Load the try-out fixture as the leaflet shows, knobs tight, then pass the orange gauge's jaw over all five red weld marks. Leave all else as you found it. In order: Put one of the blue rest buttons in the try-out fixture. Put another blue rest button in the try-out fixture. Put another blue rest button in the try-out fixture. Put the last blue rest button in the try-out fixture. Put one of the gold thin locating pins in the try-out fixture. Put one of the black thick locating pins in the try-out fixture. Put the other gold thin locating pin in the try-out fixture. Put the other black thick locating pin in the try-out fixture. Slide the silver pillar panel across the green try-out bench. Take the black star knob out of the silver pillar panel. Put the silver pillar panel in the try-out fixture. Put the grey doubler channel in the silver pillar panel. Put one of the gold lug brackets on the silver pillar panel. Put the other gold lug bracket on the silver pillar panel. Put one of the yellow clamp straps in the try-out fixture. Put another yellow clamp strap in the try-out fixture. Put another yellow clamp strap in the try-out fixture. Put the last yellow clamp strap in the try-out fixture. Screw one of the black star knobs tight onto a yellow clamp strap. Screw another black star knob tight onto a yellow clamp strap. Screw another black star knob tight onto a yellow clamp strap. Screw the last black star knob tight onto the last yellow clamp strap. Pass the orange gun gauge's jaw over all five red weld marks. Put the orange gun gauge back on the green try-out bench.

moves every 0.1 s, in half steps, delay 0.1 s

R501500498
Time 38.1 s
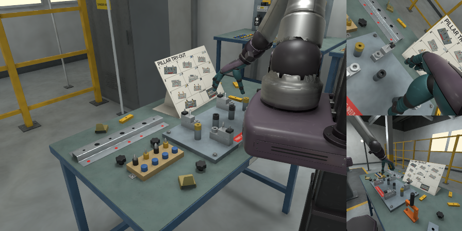C527 R554605514500600500409500541096t515488623i521606624m504606625r487607622l472604602e597480461

hold
Ri501500500r500489501l500498501
R499498497i502500500m501500500r500458494l502476507
Ri502500500m502500500r502437467l506446496
Rm502500500r503451448l507440468
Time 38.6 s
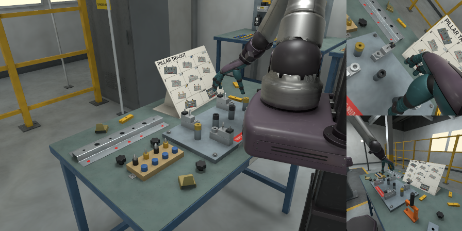C527 R554605514500600500409500541096t515488623i523605624m505606625r489549601l476561605e597480461

Rl505463455
Rl501490466
Rl500500486
Rt500501500i500499500m500499500r500500495l500501494
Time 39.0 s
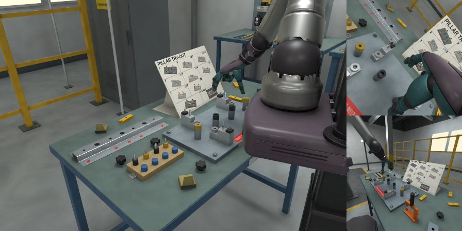C527 R554605514500600500409500541096t515488623i523606624m506606625r490540571l478538563e597480461

R498482508506498497500t500512501i500485501m500488500
R496454523516496493500
R490408543528492486500t500514501i501487500m500488500
R480364557540488481500t500512500i501489500m500488500e443434412
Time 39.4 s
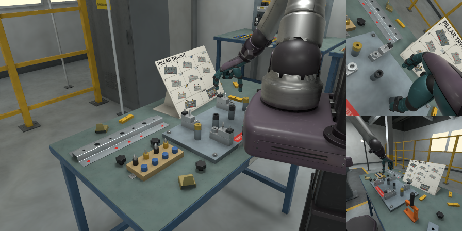C527 R554600517503600506408500539076t515501624i523590625m506594625r490540566l479539560e594477457

R469330561550486480500t500513500i500488500m500488500e435428386
R458312555555484480500t500512500i500488500m500488500e434434375
R428324547552484492500t500511500i500489500m500488500e452452396
R389352544548484513500t500510500i500495500m500489500
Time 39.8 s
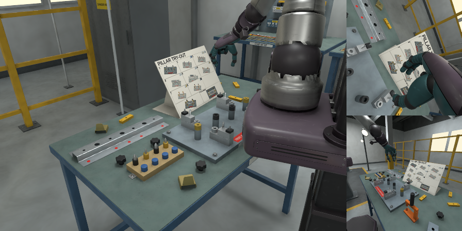C527 R548573528511593534405500532046t515516625i524575625m506578625r490540566l479539560e584466439

R355378544543484533500t500503500i500496500m500495500
R341388545542486544500t500503500m500496500e539512517
R349392542542492544500t500501500m500498500e552520531
R371398536538498539500t500508499i499496500m500495499r500501498l500500498e540518531
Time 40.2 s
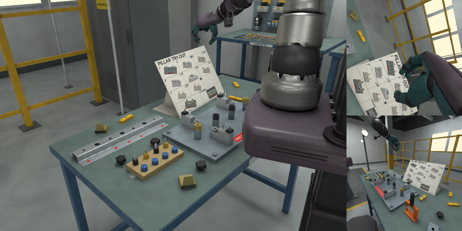C527 R524553535491583555405476522035t515521625i524571625m506571625r490540566l479539560e587466438

R390404531535502535500t500503500i500498500m500498500r500500499l500500499e497506519
R400402527534506534500t500501500i500501500m500501500r500500501e452492503
R404394529537512536500t500498500i500502500r500500501l500500501e427486492
R403410519530516524500
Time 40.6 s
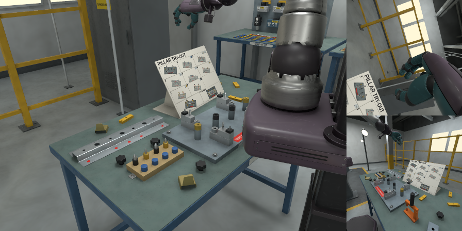C527 R506538541478569569412455517032t515524624i524571625m506570625r490540566l478539559e584466440

R402448501515516506500t500499500
R411490476501512487500
R429520459488508475500
R447532448484504471500
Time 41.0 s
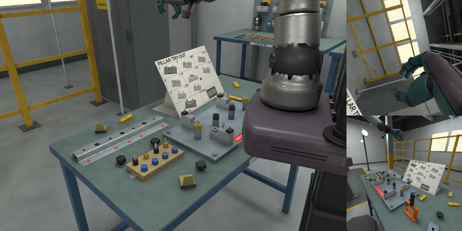C527 R491532540484566574413455521033t515523624i523571625m506571625r490540566l478539560e573465438

R459538446482502470500
R464540446481500469500
R464540446481500469500
R462544436480498466500
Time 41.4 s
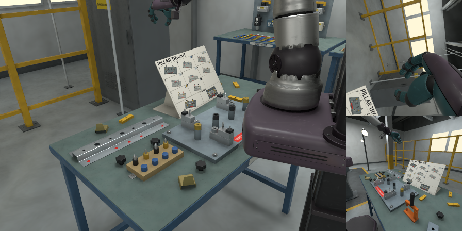C527 R485539531496574567407473525033t515523624i523571625m506571625r490540566l478539560e565464433

R465548423477498462500
R465550414477496460500e448502467
R463562406475492459500
R451586393468482462500
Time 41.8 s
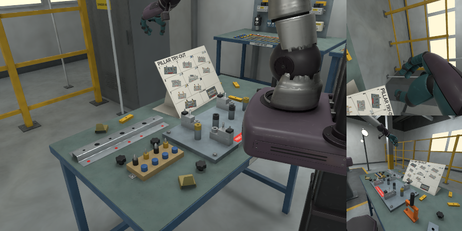C527 R480548518511581557403496525033t515523624i523571625m506571625r490540566l478539560e556464428

R439610378460470464500
R430620361455460470500
R428618349452454476500
R428606337451448482500
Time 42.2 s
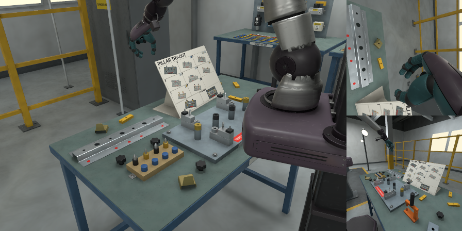C527 R470566498518589541402517506033t515523624i523571625m506571625r490540566l478539560e549467435

R427594330452446487500
R428582324453444495500
R426570320453442502500
R425560317453442511500
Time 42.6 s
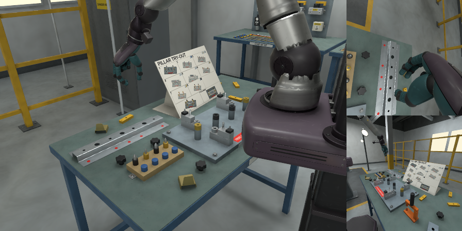C527 R458581470514596523406521472033t515523624i523571625m506571625r490540566l478539560e544473446

R427546325455444516500
R438532352463454518500
R452520389472466517500
R472508434483480514500
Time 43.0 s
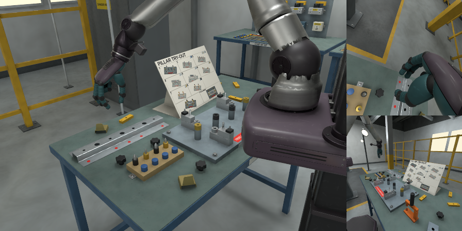C527 R447587444503600504417505445033t515523624i523571625m506571625r490540566l478539560e538483458

hold
R497500489
hold
hold
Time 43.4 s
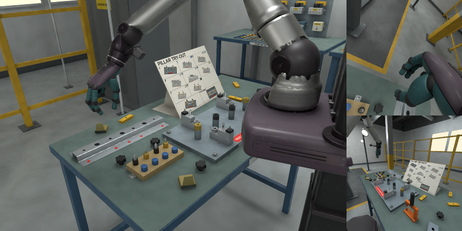C527 R445588440500600500419500441033t515523624i523571625m506571625r490540566l478539560e538485461

hold
B499502498
B493509488
B485520472
B476532455
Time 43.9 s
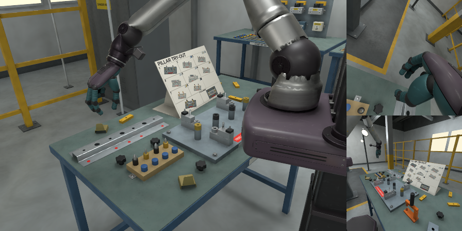C527 R446588442500600500418500443033t515523624i523571625m506571625r490540566l478539560e541485458

R505496491 B470542442
B466549434
B465551431
B466550433
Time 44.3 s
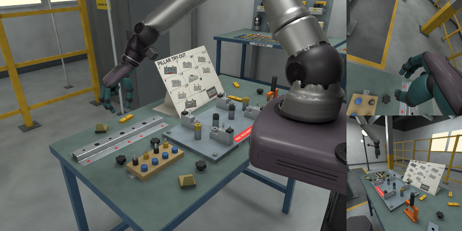C527 R458588442500600500409500458033t515523624i523571625m506571625r490540566l478539560e555485443

B469545439
B474537449
B481526463
B490513480
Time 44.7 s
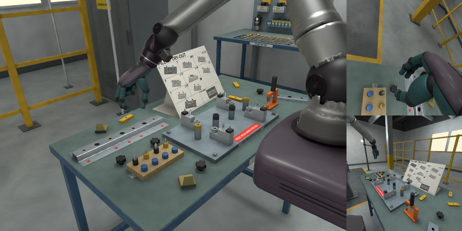C527 R469588441500600501404500473033t515523624i523571625m506571625r490540566l478539560e564485428

hold
hold
hold
hold
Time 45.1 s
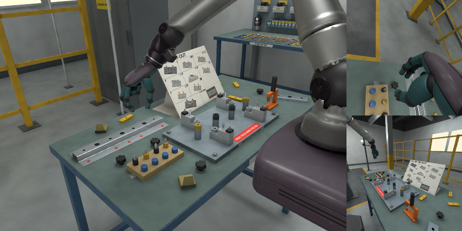C527 R471588443500600500403500476033t515523624i523571625m506571625r490540566l478539560e564485427

hold
hold
hold
hold
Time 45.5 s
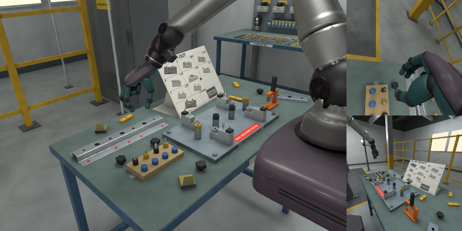C527 R471588442500600500403500475033t515523624i523571625m506571625r490540566l478539560e564485427

R503502499
R503510499e500512500
R504524497e500526500
R501538498e500542500
R501552498e499554502
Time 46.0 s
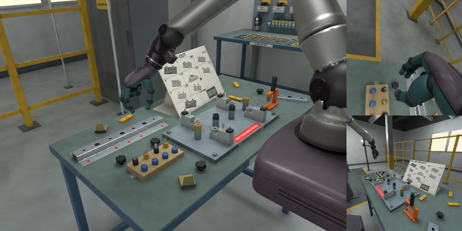C527 R471590442500600500403500475033t515523624i523571625m506571625r490540566l478539560e564488427

R501564498e497562505
R503568499e497564505
R503564499e498562504
R503558499e499560502
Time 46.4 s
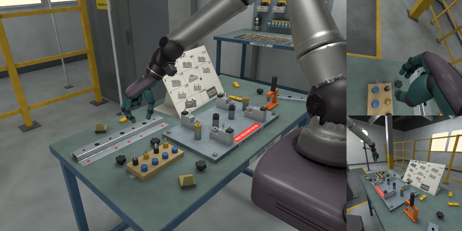C527 R471600442500600500403500475033t515523624i523571625m506571625r490540566l478539560e564498428

R503556499e499558502
R503554499e500556500
R503554499e499558502
R501556498e499558502
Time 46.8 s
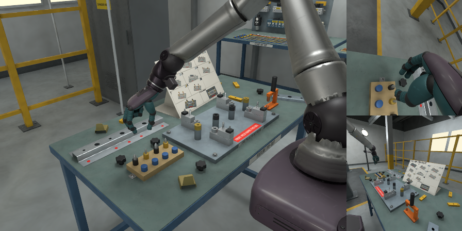C527 R471609442500600500403500475033t515523624i523571625m506571625r490540566l478539560e564507428

R501556498e499558502
R501556498e497558501
R503554499e498556499
R503552499e498556499
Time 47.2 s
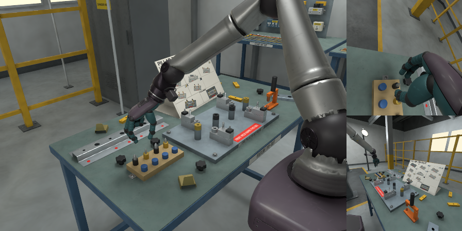C527 R471618442500600500403500475033t515523624i523571625m506571625r490540566l478539560e564516428

R503554499e500556500
R503554499e499558502
R501554498e500556500
R501550498e501554498
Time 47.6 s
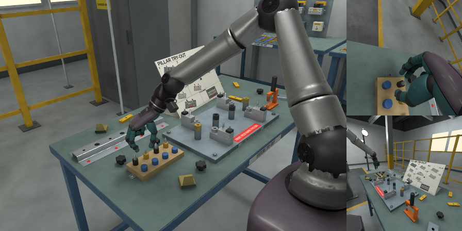C527 R471627442500600500403500475033t515523624i523571625m506571625r490540566l478539560e564524428

R501540498e501550494
R503526499e501536494
hold
hold
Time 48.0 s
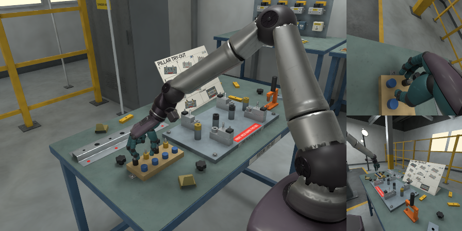C527 R471633442500600500403500475033t515523624i523571625m506571625r490540566l478539560e564531427

hold
hold
R497522494
R492544489500498500500
R492560489
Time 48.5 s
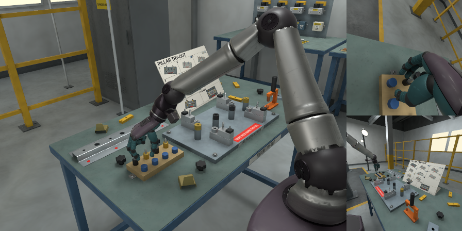C527 R471635442500600500403500475033t515523624i523571625m506571625r490540566l478539560e563532428

R496562491t500505500i500495500m500495500
R498546495
R500530496i500495500m500495500
Rt500504500i500495500m500495500
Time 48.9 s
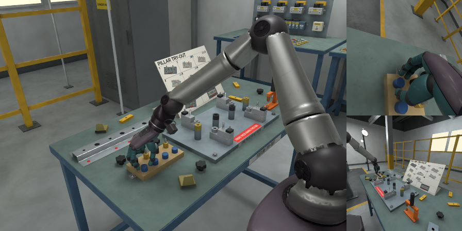C527 R469644440500600500403500475024t515527624i523566625m506567625r490540566l478539560e561537432

Rt500504500i500495500m500495500
Rt500504500i500495500m500495500
Rt500499500i500499500m500495500
Rt500504499i500497499m500498499
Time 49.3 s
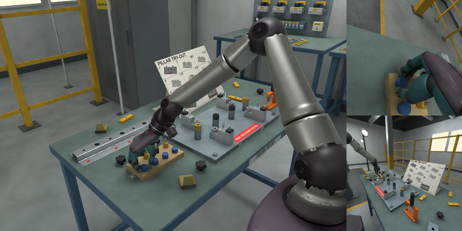C527 R469645440500600500403500475019t515528625i524562626m506561626r490540566l478539560e561537432

Rt501511497i499495498m500497498r500500498l501500498
Rt501516496i499493498m500496497r500500497
Rt501512497i499495498m500496498r500500497l501501497
Rt501512497i499494498m500495498r500500497
Rr500500497l501500498
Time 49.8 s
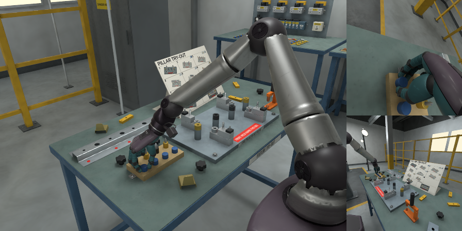C527 R469645440500600500403500475017t515530624i524562625m506561625r490540563l479540556e561537432

Ri499493498r500500497l500500498
Rr500500497l500500498
R503498499t502513496r500500497l500500498
Rm500494498l500501498
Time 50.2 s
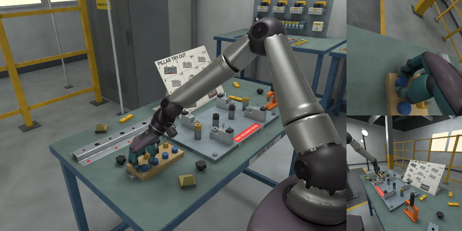C527 R469645440500600500403500475017t515530624i524562625m506561625r490540559l479540554e561537432

Rr500501498l500501498
Ri499492498l500501498
Rt502514496
Rr499501499l500501499
Rm499493497
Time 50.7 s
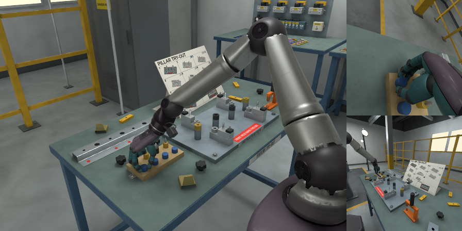C527 R469645440500600500403500475016t515530624i524562626m506561625r491541557l478541551e561537432

Rr499501499
R503486499t502515496i498491497r500502499
R503462499
R511442506
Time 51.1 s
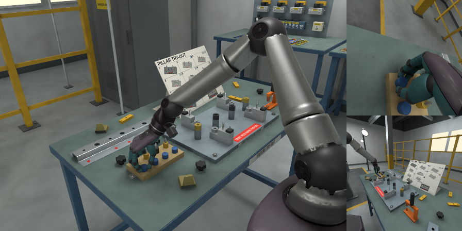C527 R470644440500600500403500475016t515530624i524562626m506561625r490543556l478542551e561536431

R524430515
R545432530
R566440546
R587452562
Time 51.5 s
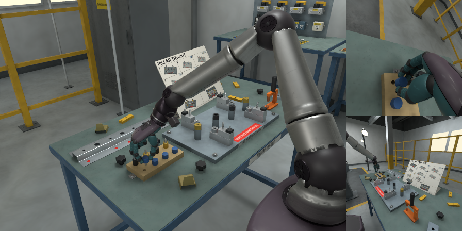C527 R473634443500600501403500475016t515530624i524562626m506561625r490543556l478542551e568531428

R607460575
R621470587
R632476593
R634482597
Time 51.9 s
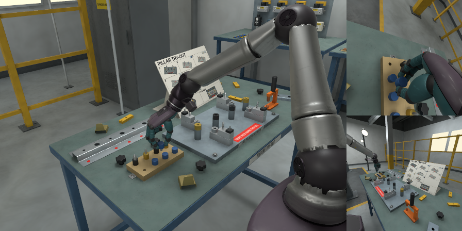C527 R489628455500600501403500475016t515530624i524562626m506561625r490543556l478542551e581529427

R636486598501500498500
R637488596
R637490596503500499500
R637492596
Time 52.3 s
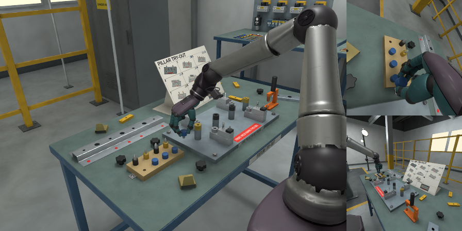C527 R510626471500600501403500475016t515530624i524562626m506561625r490543556l478542551e593531427

R635498595
R624504586
R602514572
R571516548t501516495
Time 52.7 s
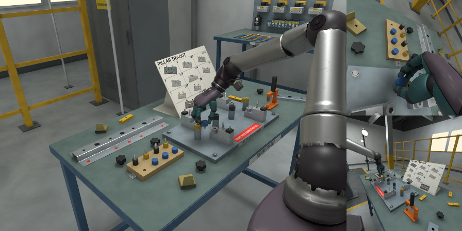C527 R531626486500600502403500475016t515530624i524562626m506561625r490543556l478542551e601536430

R540512527
hold
hold
hold
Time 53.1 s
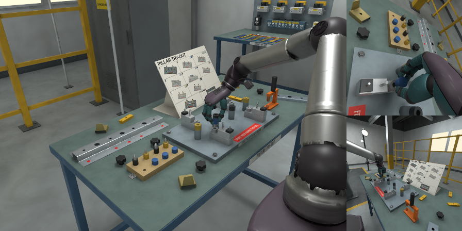C527 R538628491500600501403500475016t515530624i524562626m506561625r490543556l478542551e603538431

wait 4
R497498496
hold
hold
hold
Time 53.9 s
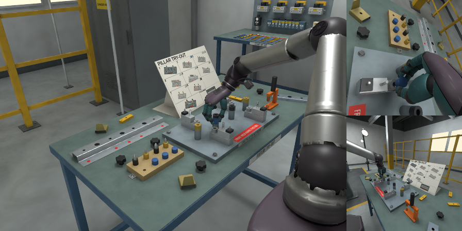C527 R538628491500600502403501475016t515530624i524562626m506561625r490543556l478542551e602538431

hold
R501506498499500502500
R501516498
R501524498496500503500
R501528498
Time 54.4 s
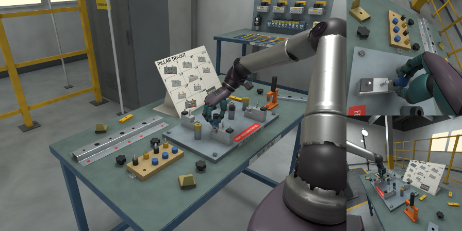C527 R538630491499600501403500475016t515530624i524562626m506561625r490543556l478542551e603539432

R499526497
R499522497
hold
hold
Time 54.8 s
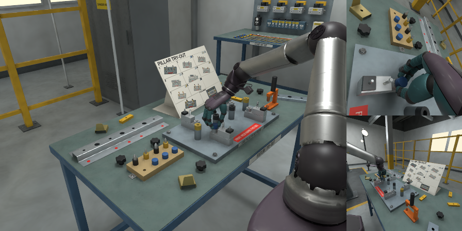C527 R537634491499600500403499475016t515530624i524562626m506561625r490543556l478542551e603542434

hold
R501498498t501512497i498493498m500496499
R501492498t500504499i499498499m500499499
R497472496t500499500i500501500m500501500
R494450494t500497500i501503500m500503500
R483434486502502501500t500495500i500505500m500505500
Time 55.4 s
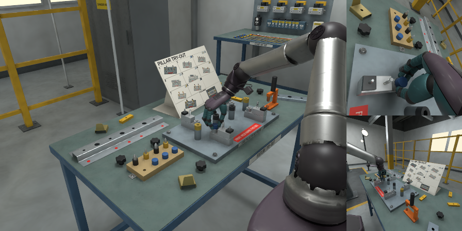C527 R537632491499600500403499475019t515529624i524563626m506562625r490543556l478542551e603540433

R468432475501506498500t500492500i500508500m500508500r500498504l500498504
R448446462500508500500t500495500i500506500r500499503l500499503
R427464451500510500500t500498500i500503500r500498506l501498505
R408486438500514500500m501501500r500499504l500500503
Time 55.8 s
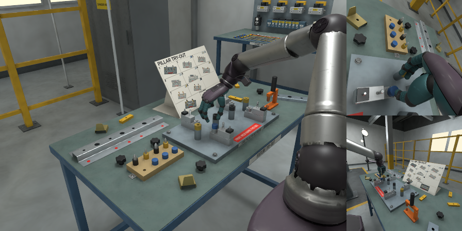C527 R532622487499600500403499477033t515522624i524571626m506570625r490542559l478541554e600534428

R392504427500516500500r500500504l500500503
R377522416500518500500r500500502l500500502
R366536408500520500500r500500502
R359546404500522500500r500500502l501500501
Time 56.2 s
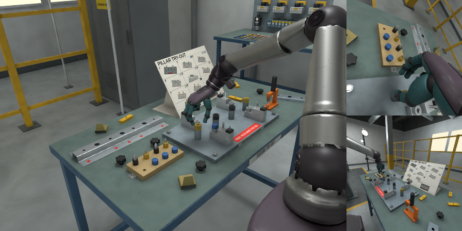C527 R515623476500600500401499486033t515522624i524571626m507571625r490541564l478540558e592529426

R359550404501522498500r500500502l501500501
R374546414502520501500r500499501
R397536430502516501500r500499501l500499501
R435524453
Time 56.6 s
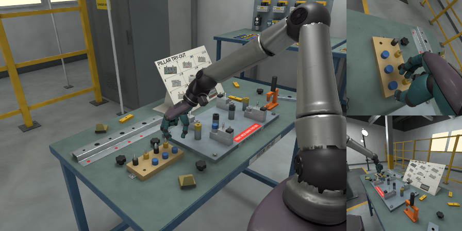C527 R493631462500600500400500497033t515522624i524571626m507571625r490540566l479540559e579528426

R466512474
hold
hold
hold
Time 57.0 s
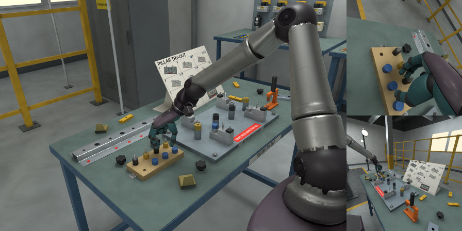C527 R487634458500600500400500500033t515522624i524571626m507571625r490540566l479539559e575528426

hold
hold
R503498499
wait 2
R504520500
R504542502
R504558502
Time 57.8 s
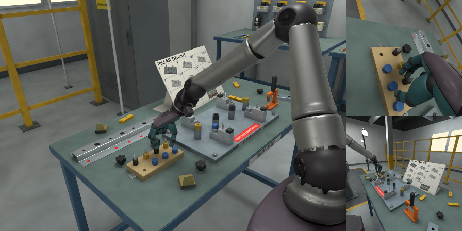C527 R487635458500600500400500500033t515522624i524571626m507571625r490540566l479539559e575529427

R503560499t500505500i500494500m500495500
R503544499500502500500
R504528497t500505500i500494500m500495500
R503512499t500505500i500494500m500495500
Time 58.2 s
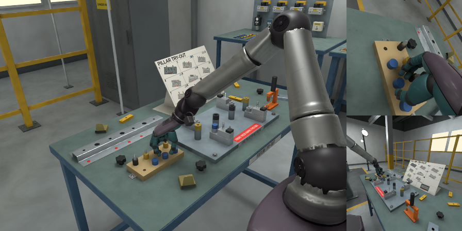C527 R487643458500600500400500501024t515526624i524566626m507566625r490540566l479539559e574534432

Rt500504500i500494500m500495500
Rt500504500m500495500
Rt500503499i499497499m500499499
Rt501509497i499494498m499497498r500500498l500500499
Rt501515495i498492497m499494497r500500497l501500497
Rt502516495i498490497m499493497r500500497
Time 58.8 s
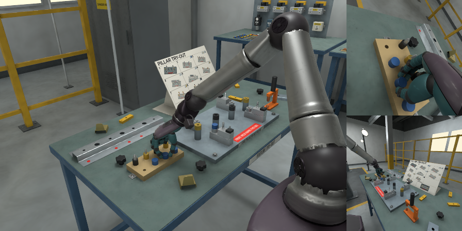C527 R488645458500600500400500501017t515530624i524562626m506562625r490540565l478539559e574534432

Rr500500497l501501497
Rr500500497
Rt501515496r500500497l500500498
R501494498r500500497l500500498
